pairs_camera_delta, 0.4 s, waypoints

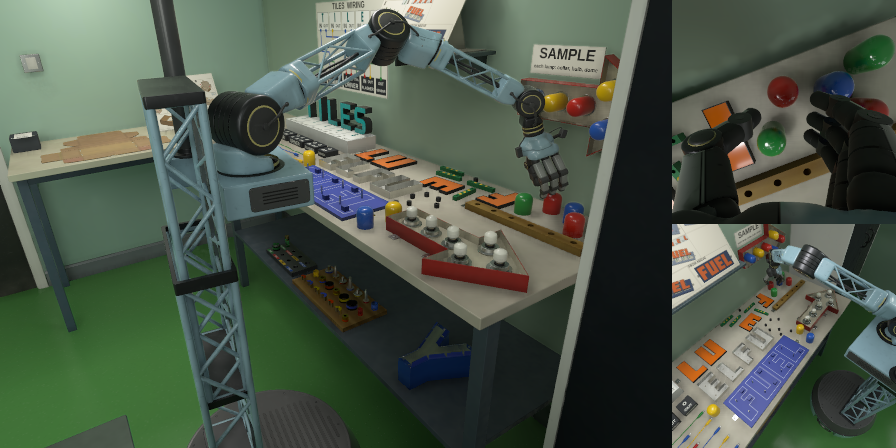R 662 -126 1483, 35 85 40, 13 37 -92, 63, tips 0 -44 176, 30 42 178, 0 42 178, -30 42 178. Camera 630, -4 -91 -42

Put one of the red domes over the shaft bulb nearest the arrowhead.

position x=+13 y=+14 z=+9 grip=+1 thumb thumb_x=+0 thumb_y=+0 thumb_z=+0 index index_x=+0 index_y=+1 index_z=+0 middle middle_x=+0 middle_y=+0 middle_z=+0 ring ring_x=+0 ring_y=+0 ring_z=+0
